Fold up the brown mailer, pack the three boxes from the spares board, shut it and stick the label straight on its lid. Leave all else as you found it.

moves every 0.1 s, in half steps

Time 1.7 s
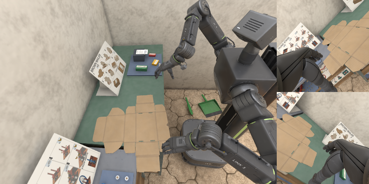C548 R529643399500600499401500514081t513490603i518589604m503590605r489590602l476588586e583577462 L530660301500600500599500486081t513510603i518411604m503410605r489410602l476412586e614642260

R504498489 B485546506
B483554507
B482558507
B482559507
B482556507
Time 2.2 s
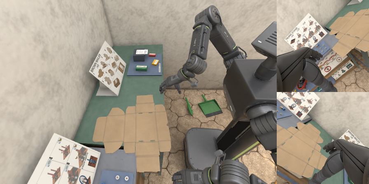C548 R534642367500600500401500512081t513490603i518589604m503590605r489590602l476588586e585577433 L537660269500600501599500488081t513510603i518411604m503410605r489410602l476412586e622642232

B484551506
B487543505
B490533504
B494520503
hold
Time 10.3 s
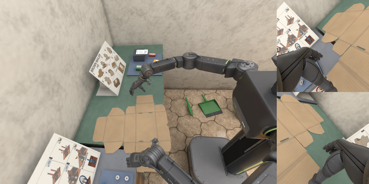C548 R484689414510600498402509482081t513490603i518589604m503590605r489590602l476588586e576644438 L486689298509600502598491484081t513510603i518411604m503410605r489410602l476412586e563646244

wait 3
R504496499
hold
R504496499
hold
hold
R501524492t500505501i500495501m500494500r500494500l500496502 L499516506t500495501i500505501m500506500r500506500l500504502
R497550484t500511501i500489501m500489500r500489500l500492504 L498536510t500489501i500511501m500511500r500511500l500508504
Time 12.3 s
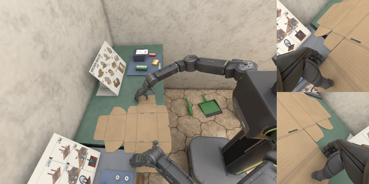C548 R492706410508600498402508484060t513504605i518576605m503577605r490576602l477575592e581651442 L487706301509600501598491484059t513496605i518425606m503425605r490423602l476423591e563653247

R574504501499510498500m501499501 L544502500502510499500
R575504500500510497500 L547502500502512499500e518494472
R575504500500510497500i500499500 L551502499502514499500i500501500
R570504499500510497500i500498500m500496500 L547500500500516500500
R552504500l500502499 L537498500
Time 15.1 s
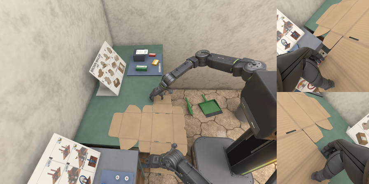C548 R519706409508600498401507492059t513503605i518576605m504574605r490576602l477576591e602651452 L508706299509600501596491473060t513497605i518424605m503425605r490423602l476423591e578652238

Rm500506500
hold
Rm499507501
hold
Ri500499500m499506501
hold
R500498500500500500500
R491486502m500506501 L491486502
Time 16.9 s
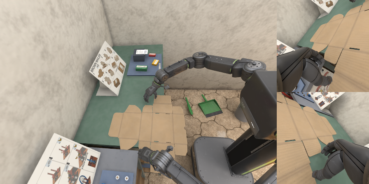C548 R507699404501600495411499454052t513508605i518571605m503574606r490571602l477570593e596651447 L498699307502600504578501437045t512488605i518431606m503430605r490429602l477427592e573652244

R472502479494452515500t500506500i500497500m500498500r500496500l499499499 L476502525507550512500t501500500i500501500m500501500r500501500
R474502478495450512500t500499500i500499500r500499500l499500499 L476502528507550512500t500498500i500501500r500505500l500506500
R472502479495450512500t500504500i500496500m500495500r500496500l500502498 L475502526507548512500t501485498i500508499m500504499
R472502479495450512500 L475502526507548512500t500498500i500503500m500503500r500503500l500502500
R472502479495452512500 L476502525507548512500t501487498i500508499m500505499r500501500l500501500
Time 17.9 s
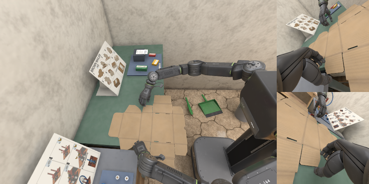C548 R498700398492599488445486418038t513514605i518565605m503566606r490566602l476568592e586656433 L490700314495599513538514408040t513486605i518434605m504434606r490434602l477433592e567657258

R502498499500498500500
hold
hold
hold
hold
hold
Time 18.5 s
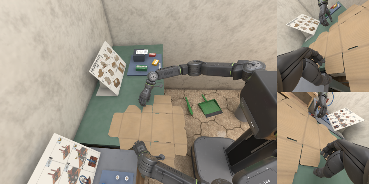C548 R498700398493599488445486417040t513513605i518565605m503566605r490566602l476568592e585656433 L490700315495599513538514408040t513486605i518434605m504434606r490434602l477433592e567657259

R509516495500502500500 L504516505500502500500
R515532490501504502500e511512507 L507534512
R519538482 L508540519500504500500
R515532477501504502500 L509534526
R508520472 L507520530
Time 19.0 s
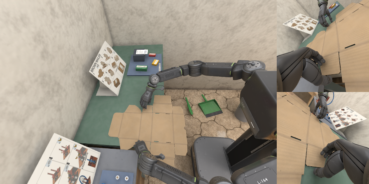C548 R500705396492599489444486419040t512513605i518565605m503566605r490566602l476568592e587658434 L491706317495599513536514408040t513486605i518434605m504434606r490434602l477433592e567659261

R505510472497502503500 L507510530504502502500e496504517
R504502476488500507500 L505496522514500507500
R504492486476500515500 L505484509526500509500
R506482495465500521500t506506500 L506474501536500515500
R509474498459500526500t506507500 L507468496543500517500
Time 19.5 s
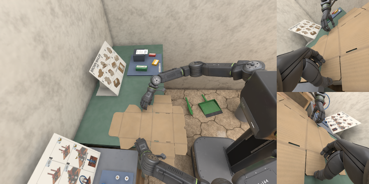C548 R500704392485597479445474421044t510509604i518565605m503566605r490566602l476568592e589660435 L491704321491596525535527410044t511490605i518434605m504434606r490434602l477433592e569661260

R508468501458500527500t507508500 L507466496544500518500t502495499
R508462501458500527500t506508500 L507464496544500518500
R507462499461500528500t506510499 L509462498544500518500t504491499
R507462499462500526500t506511499 L507462499543500517500t505489499
R506464498464502525500t506513499 L507464499541500515500t506487499
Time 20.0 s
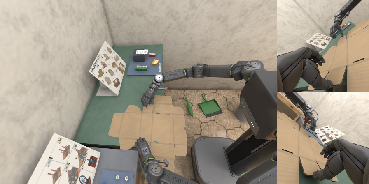C548 R501697392469584456452446430046t511507604i518565605m503566605r490566602l476568592e596668439 L492697320481584550530554421048t509495604i518434605m504434606r490434602l477433592e574668255

R506468501468502521500t506514499 L505468496534498513500t506485499
R506488516485500507500t506515499 L502488480515500506500t507484499
R504512533506500495500t506515499e497488505 L496514467493500495500t507484499
R500542534520500486500t505512499e486480502 L493544467480500491500t506487500
R501558526523500484500t501503500e482484494 L495560475474500488500t502497501
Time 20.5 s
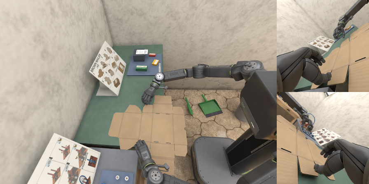C548 R501698396467583454453444432031t517522603i518565605m503566605r490566602l476568592e598670439 L491698316480582553530557423031t516478603i518434605m504434606r490434602l477433592e576670254

R502550514t497494501e484492490 L500552487480500491500t498506501
R502530506510500494500t496491501e489496491 L502530493t497509501
hold
Lt498504500
Rt499498500
Lt499501500
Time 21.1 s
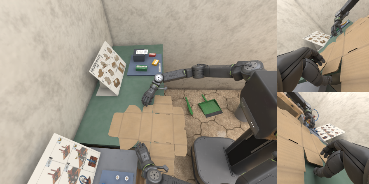C548 R501703398471586459451450429039t513514604i518565605m503566605r490566602l476568592e597669438 L491703315483587547531550419040t513486604i518434605m504434606r490434602l477433592e575670255

R503500497t499498500 L503500503
R503502485 L503500516
R501500470498502501500 L506498529501500502500
R500488463490502506500t499498500 L507486536512500505500
R502472462480502514500 L510470536522500510500
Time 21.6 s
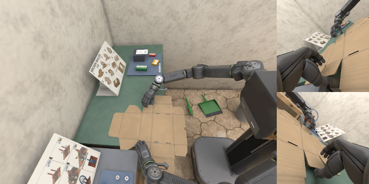C548 R501702394470585458451448430041t511512604i518565605m503566605r490566602l476568592e597669438 L492703319482585549531552420041t512488604i518434605m504434606r490434602l477433592e575670256

R501450457479502515500 L509450539523498509500e506510498
R500436448485506510500t501500500i500497500m500497500r500497500l500497500 L510436549515494506500i500503500m500503500r500503500l500502500e501494492
R495438431500512500500t502512499i500495499m500497499r500494500l500494500 L511438566500488500500t501493500r500506500l500506500
R493452417512520490500t503526495i500488498m500494499 L511450585486480493500t502481497i500509499m500505499
R491476414518528485500t505538487i500483495m501491497 L511476588478472490500t503467490i500515496m500508497
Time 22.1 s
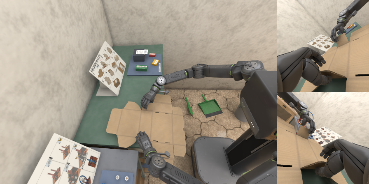C548 R499693382465583457447445435024t511523603i518557604m503561604r490561602l476562592e597669439 L493693330477584550535555424029t512481604i518440605m504438605r490439602l477438592e575669255

R492498418520536483500t505536485i499483495m501491497e459420503 L510498580477464488500t504466487i500516496m500508497l500501500
R495520429519540482500t505525488r500494498e456422495 L509522570477460485500t505473488i499512496r500505499
R497538434516542482500t510528486i500493498m500496499r500492498 L510540565480458485500t510474489i499505498r500507498
R496560449514538483500t512520491i500498500m500499500 L510562552481464487500t512474488i499511496m500510498l500504500
R496572464513532484500t510513495i500498500m500496500r500494498l501499500 L505574535485470489500t508484493i500511497m500513497r500505499e482502541
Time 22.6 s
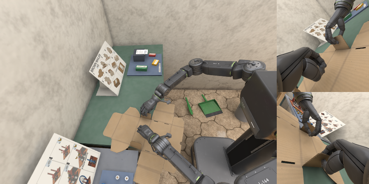C548 R498699371469592476426461445000t508541597i517546601m504556603r490564602l476562592e589657437 L494700342476592530558538428000t511455595i517452602m503448602r490442601l477440592e569659257

R496558483t505503501i500496500m500493500r500496499l501493500 L503560519489480493500t501523510i501492504m500498503r500501501l500502500e491514533
R501538492t503498502i500498500m500495500r499496500l500493500 L502530509493488495500t501525510i501489504m500493503r500499501l500499500e494506521
R500496500503502495500t502499501i500499500m500498499r500497500l499499500 L498478501497498497500t501524508m500492502l500498500
R501448504502496496500t501503498i500500499l499504500 L498430494497506497500t500510503i500497501m500498501r500501500l500501500
R505412512502488493500t501503498i500501500m500502499r500499500l500506500 L503400485496516493500t500509500i500496500m500496500r500496500l500496500
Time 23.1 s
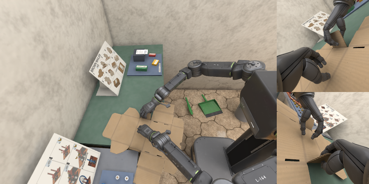C548 R497701370472594481422466447000t506538598i517546602m504555603r490565602l476559592e588658435 L493700343478594525563534430023t512478605i518443606m503443605r489442602l477441592e567659260

R511392517501482489500t501504498m500501499l500503500 L508386478495522488500t500502500i500499500m500499500r500499500l500499500
R518394521502476483500t502502499i500501500r499500500l500503500 L515394474494528484500t500506500i500494500m500494500r500494500l500493500
R528404521500474482500t502497500i500504500m500503500r500502500l500504500e498444517 L518408475493530482500t500501500i500499500m500499500r500499500l500499500
R556426513498480488500t503486503i500512501m500510501r500508500l500511500e514458532 L523434481490532485500t500506500i500494500m500494500r500494500l500494500
R586448503496488498500t504485505i500510502m499507502r500503500l501506500e541472555 L527456485489532491500t500501500i500499500m500499500r500499500l500499500
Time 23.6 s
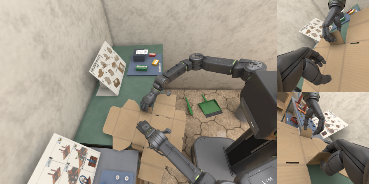C548 R502683373482596478427472437013t508532599i517554602m504562603r490570603l475567592e587647439 L496683338491597523553524418034t512484605i518437606m503437605r489437602l477435592e565649258

R617470491492496506500t502483505i500512503m499509502r500507499l501509499e559486568 L532478492488530495500t500506500i500494500m500493500r500494500l500494500
R638486484492502512500t502489504i500506502m499503501r500501500l501501500 L533490496489530499500t501501500i500499500m500499500r500499500l500499500
R648494478489506515500t502487502i500510501m500507500r500506500l501505500 L534500497487528500500t501506500i500494500m500494500r500494500l500494500
R651502475487508516500t502488501i500508500m500506500l501502501 L534504497487528500500t500501500i500499500m500499500r500499500l500499500
R652516472487508519500i500507500m500504500r500502500l500502500 L534504497487528500500t500507500i500494500m500494500r500494500l500494500
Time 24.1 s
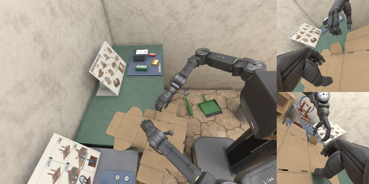C548 R524681370474593475428464440042t512514604i517567605m503570605r490575602l477573592e601647452 L502682337495598517538518409044t513489605i518432606m503432606r489432602l476429592e565647258

R647532471485506520500t501497500i500501500m500499500r500497500l500498500 L534504497487528500500t500502500i500499500m500499500r500499500l501500500
R643548469485504523500t501495500i500504500m500502500r500501500l500501500 L533504499486528502500t500507500i500493500m500493500r500493500l501495499
R639558470484504524500r500501500 L534504500486528502500t500502500i500498500m500498500r500498500l500499500
R636566470484504524500i500504500r500501500 L533504499486528502500t500507500i500493500m500493500r500493500l500495499
R629564470484504524500r500498500 L534504497487528500500t500503500i500497500m500497500r500497500
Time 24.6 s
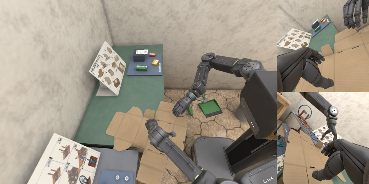C548 R553691364459585467433447448054t513507604i517572605m503573605r490576602l477574592e619662457 L508683337497600508518509402058t513496605i518426606m503425606r489425602l477424591e565647258

R597548479 L534504497488528502500t500508500i500492500m500492500r500492500l500493497
R559526487 L534506497488526502500t500504500i500497500m500497500r500497500l500496499e497490503
L534512497488526502500t500508500i500492500m500492500r500492500l500493497
R510504497498500501500 L531524497487526500500t500507499i500494499m500493499r500493500l500494497
Rt500499500 L524560498490520501500r500494500
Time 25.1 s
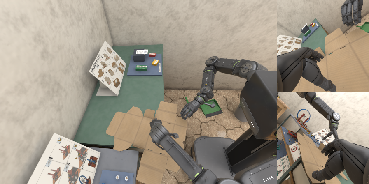C548 R562695361453581464436441450054t513506604i517573605m503573605r490574602l477574592e629670457 L514686336497600501501501400078t512506605i518415606m503416605r489415602l477416588e564645259

L518594500494514499500m500497500
L512588498t500501500
hold
hold
hold
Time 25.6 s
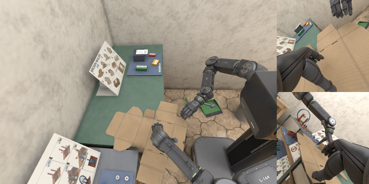C548 R562695361453581464436441451055t513506604i517573605m503573605r490574602l477574592e629670457 L516698336497600500497500400079t512507604i518418606m503414606r489414602l477416588e565651260

hold
hold
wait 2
R464478494505502493500 L480470491507488499500t500498501i500498499m500499500r500502500l499500500
R425456492508506488500t500502500i500498500m500498500r500498500l500499500e412470482 L456440485517476499500t500489502i499500500m500502500r500504500l499502501
R392436486514508483500l500501500 L434414477524466498500t500498500i500496499r500501500
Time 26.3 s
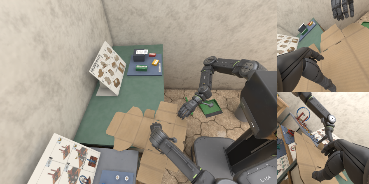C548 R556692361456583466433444450054t513506604i517572605m503573605r490573602l477573592e625669456 L512693335497600504503504400073t512503605i517419607m503414606r489416602l477418589e565651259

R379430486516508482500 L425406469530462498500t500497500i500498499m500504500r500504500l500502501
R377434496514504483500l500501499 L423420460530460501500m500504500
R377444512513500484500l499502499 L422442450528458505500i500501499m500504500e506488479
R379462536509494489500 L422468440526458507500t500499499i500503499
R378480557506488492500t500503500i500498500m500497500r499498500l500501499 L419486432525456511500t500491501i500505501m500503500r500503500l500502501
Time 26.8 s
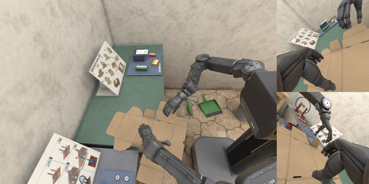C548 R533683363465590475428457446051t513507604i517571605m503571605r490572602l477572592e605658451 L497681328493598521529522407069t512501605i518420605m503420606r489419602l477419590e566648256

R377492571505484496500t500510500i500495500m500498500r500497500l500498499 L420498426525456511500t501474500i500513502m500507500r500504500l500503501
R378498579502482499500t500502500i500498500r500499500l500501499 L419504425523456512500t500498500i500504500m500504500
R381504579500484500500t500510499i500494500m500498500r500499500l499499499 L420512426523456512500t500504499i500500499m500503500r500502500
R388512572498486501500t500497500i500501500m500499500 L424522434523460512500
R411534553497490503500l500499500 L440542456519470510500t500493499i500501500m500503499
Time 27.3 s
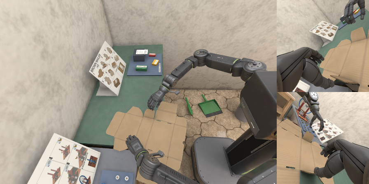C548 R510684377470591472433459438041t513514604i517566605m503569605r490570603l477571592e598648449 L481683315479592532551538423060t512496605i518424606m503424606r489423602l477422591e568652253

R438556531497494505500 L458564481513482510500t502472496i500512500m500508499
R464572507497498505500 L477574504t500499500i500502500m500501500
R478576490497500505500e484544469 L493576519t500511499i500497499m500497500l500501501
R486572477 L505570527
R490562472 L512562529501500502500t500510500m500497500
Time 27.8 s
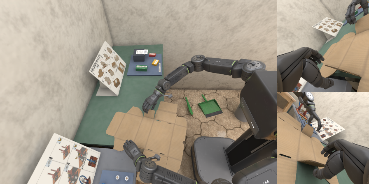C548 R503697378469590469436456437045t513510604i517568605m503569605r489570603l477571592e594655444 L476696316475590535553543427058t513495604i518425605m503425605r489423602l477423591e568660259

R494544477 L511544522i500499500l500499500
Lt500501500l500499500
L505510506
hold
hold
hold
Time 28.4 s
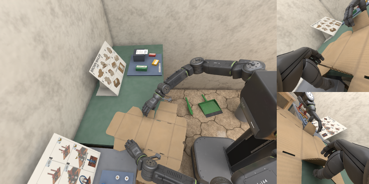C548 R502701375468590469436456438045t513510604i517568605m503569605r489570603l477571592e593658441 L477701318474590535553544428060t513497604i518424605m503424605r489423602l477422591e569663261

R499500490 L506498510
R497500481 L511498519
R494500474 L513498528
R493500470 L514500530
R493500470 L514500530e495494504
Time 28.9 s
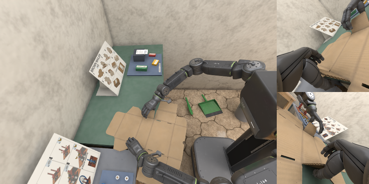C548 R501702372468590469436456438046t513510604i517568605m503569605r489570603l477571592e591658439 L479701322474590535553544427060t513497604i518424605m503424605r489423602l477422591e569663261

R493500472 L516500531e497494503
R492498491500496500500 L520498533500498500500
R490498513500490500500 L527498535500496500500
R491498533500486500500 L530500535
R492498540498484501500 L532498538500496500500
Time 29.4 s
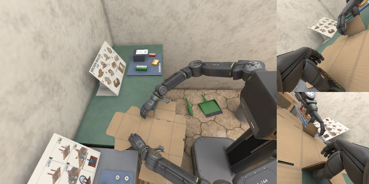C548 R499702372470590469438456435047t513509604i517568605m503569605r489570603l477571592e590660436 L482701327474590535554543428061t511498604i518424605m503424605r489423602l477422591e569662259

R493498545498484501500 L533498540500496500500
R493498545498484501500 L533498540500494500500t502499501
R492498546500484500500 L533498540
R492498543500484500500 L534498537501496502500t503499501
R495498541498488501500 L525496518501500502500t503499500
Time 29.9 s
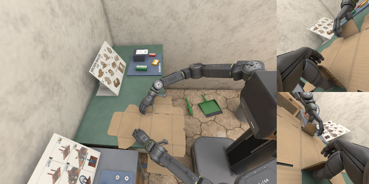C548 R497702380473590465445456429047t513509604i517568605m503569605r489570603l477571592e590664435 L487701335473590534556543430061t512498605i518424605m503424605r489423602l477422591e569659257

R498498535t500502501 L517496496504504502500
R503496531497498503500 L509494477505506503500t502499500
R504494530497500503500t500501500 L506492469505508503500t500498500i500502500m500502500r500502500l500502501
R507490530495502504500 L506486466508512506500t499495500i500503500r500503500
R507484530494504505500t500499499 L507480465508516506500t500483499i500509500m500505500r500505500l500504501
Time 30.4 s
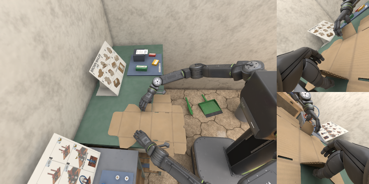C548 R497701386473589463448454428045t513511605i517568605m503569605r489570603l477571592e591665435 L489700332472589537553546429057t514495605i518426605m503425605r489425602l477424591e571661254

R508476532491506508500t500499500 L509474467511518507500t499497500i500503500
R508468532489508509500e521498525 L510472468512518508500t500489499i500507500m500505500r500505500l500504500
R508462532488510510500 L511470470512518508500t499504500i500501500l500503500
R507464530488510510500 L510472471512516508500l500501500
R508474522 L508478478l500501500
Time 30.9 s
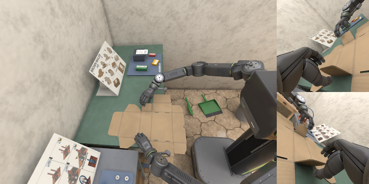C548 R498696392466584459447446434046t513510605i517568605m503569605r489570603l477571592e596665440 L491695326473584546542554427043t513488604i518432605m503431605r489431602l477429592e575666251

L505488488505508503500i500499500
L503494495
R501496502
L503498500500500500500
hold
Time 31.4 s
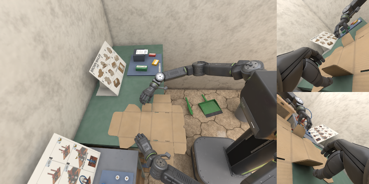C548 R498694394464583457447444436046t513510605i517568605m503569605r489570603l477571592e597665442 L491694325473583549539556427046t513490605i518432605m503431605r489431602l477430592e575667251

hold
hold
R505496478497500503500t500502500i500498500m500498500r500498500l500498500 L505496519503504500500t500498500i500502500m500503500r500502500l500502500
R507494455495500504500t500509499i500495500r500495500l500496500 L508492540504506502500t501491499i500505500m500502500r500505500l500505500
R506490438497500503500t500502500i500498500r500498500l500498500 L511488556501504502500t500498500i500502500r500502500l500501500e482494523
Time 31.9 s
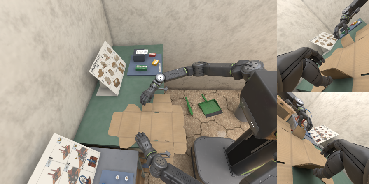C548 R498693390463582456448443437040t513514604i517566605m503567605r489567603l477568592e597666441 L491693328474582551538557427040t513486604i518434605m503433605r489434602l477433592e575667252

R503488432502502499500t500505500i500495500m500495500r500495500l500496500 L510488562496498498500t500496500i500505500m500505500r500505500l500504500e477478519
R498490432509508492500r500496500l500496500 L510492562489490493500t500498500i500504500r500504500l500504500
R496498433515518487500t500499500i500496500m500495500r500494500l500496500 L509500560483482489500t500496500i500505500m500505500r500505500l500504500
R495510434519528482500i500496500m500495500r500495500l500496500e456420495 L508514559478472487500t500501500i500504500m500505500r500504500l500504500
R497526440520534481500t501507499m500499500r500496500l500496500e449398488 L506528555477466485500t501493499m500501499r500504500l500504500
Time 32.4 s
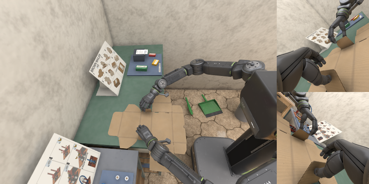C548 R497694378466588466438452438034t512514604i517560605m503560605r490560603l477563592e593660440 L493694340475588540548547426032t512484604i518440605m503440605r489440602l477438592e570660255

R497542450519538479500t501509499 L507544546477464485500t501492499i500504500m500502500r500504500l500504500e464434535
R499554459517536480500t501511499i500498500m500500499r500497500l500497500 L506554539480466485500t501490498i500504499e473474546
R500556472511528485500t501509499i500497500m500498500 L503554526485474489500t501491499i500505499m500503500e483502543
R500552482508518491500t501508498i500495499m500496499 L503550516491482492500t501491499i500505499m500504500e491516533
R501538492t501508498i500495499m500496500 L501536507t501493499i500504499m500504499
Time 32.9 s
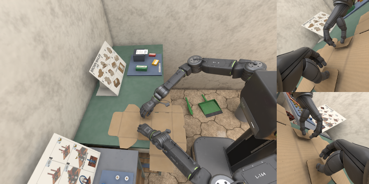C548 R496703372470593480423464448017t512528602i517556605m504558604r490557603l477559592e586650436 L493704345476594525564535432014t513471603i518446604m503443605r489443602l477441592e565654261

R500520497503504497500t501508498i500495499m500496500 Lt501493498i500505499m500504499
R502514499t501505499i500496499m500497500 Lt500509502i500496501m500500501
Rt502504499i500496499m500497499 Lt500513504m500499501
Rt501486505i500504502m500501501 Lt500516505
Rt500482506 Lt500517505
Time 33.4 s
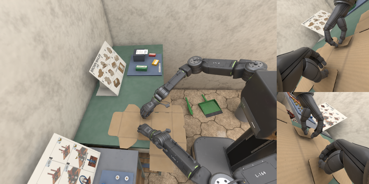C548 R497704372471594481422465448006t513535600i517553605m504555605r490557603l477559592e585651435 L493704345476594525565535432013t513469602i518443605m503444605r489443602l477441592e565654263

Rt500478506 L502506499t500521504i500498500m500498500r500498500l500499500
Rt501476505i500502500 L500476497499504498500t500523503
Rt501475505 L498440494497508497500t500525503m500498500
Rt501473505 L500410487496516493500t500526501i500497500m500497500r500497500l500497500
Rt501471504 L505392481495522488500i500498500r500498500
